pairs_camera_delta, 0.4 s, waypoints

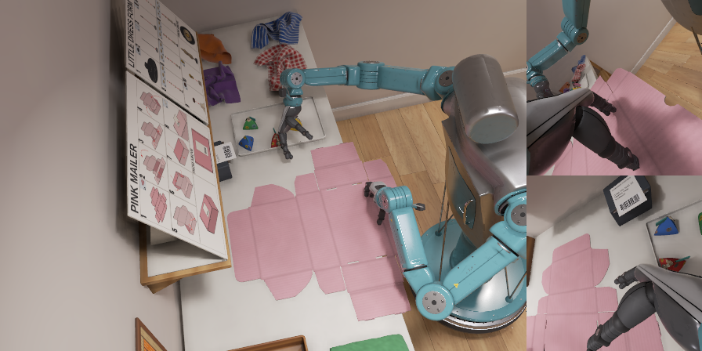R 116 -96 1693, 46 85 -26, -55 50 67, 96, tips 15 -12 123, 21 106 124, 4 106 125. L 350 99 1618, -5 61 79, 15 79 -59, 88, tips 15 6 125, 21 -96 127, 4 -99 125. Base. Camera 2213, -12 -58 -80

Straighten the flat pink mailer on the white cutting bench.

R: position x=-29 y=-3 z=-9 rotation rx=-12.5 ry=+17.2 rz=+2.0 thumb thumb_x=+0 thumb_y=+0 thumb_z=+0 index index_x=+0 index_y=+0 index_z=+0 middle middle_x=+0 middle_y=+0 middle_z=+0 | L: position x=+2 y=+13 z=+16 rotation rx=-0.3 ry=-3.3 rz=+2.0 grip=+1 thumb thumb_x=+0 thumb_y=+0 thumb_z=+0 index index_x=+0 index_y=-5 index_z=-1 middle middle_x=+0 middle_y=+1 middle_z=+0
